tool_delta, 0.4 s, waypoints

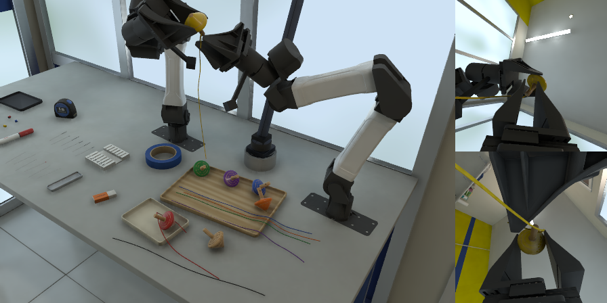R -58 256 882, 69 -46 -55, 42 -37 83, 46. L -45 293 879, -75 -64 -16, 63 -64 -43, 22. Camera 750, 1 54 84, 100 -2 0

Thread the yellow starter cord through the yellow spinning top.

R500500500500500500495 L501500505
